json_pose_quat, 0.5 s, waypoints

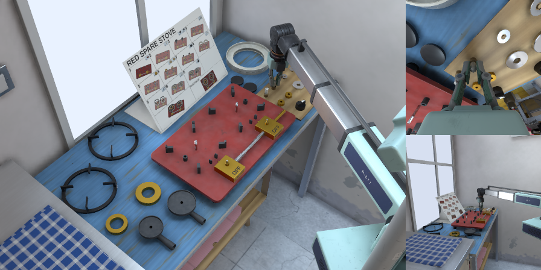R 838 160 46, 0 0 -100, 0 -100 0, 14. Base. Camera -433 630 1241, 65 -9 -75, -14 -99 0
{"arm": {"position": [0.838, 0.160, 0.046], "rotation": [0.000, 1.000, 0.000, 0.001], "gripper": 0.014}, "base": [0.000, 0.000, 0.000]}

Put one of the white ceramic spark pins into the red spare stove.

{"arm": {"position": [0.838, 0.161, 0.070], "gripper": 0.000}}
